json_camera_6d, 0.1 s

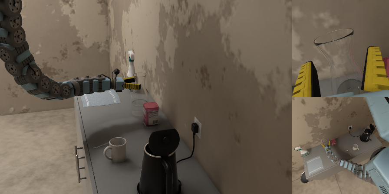R -45 -81 1985, 96 -4 26, 26 39 -88, 92. Base. Camera 929, 0 -91 -40
{"arm": {"position": [-0.045, -0.081, 1.985], "rotation": [0.068, -0.921, -0.385, 0.256, 0.389, -0.885], "gripper": 0.092}, "base": [0.000, 0.000, 0.000]}

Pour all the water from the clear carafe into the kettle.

{"arm": {"position": [-0.014, -0.079, 1.994], "rotation": [0.067, -0.921, -0.384, 0.263, 0.388, -0.884], "gripper": 0.089}, "base": [0.000, 0.000, 0.000]}
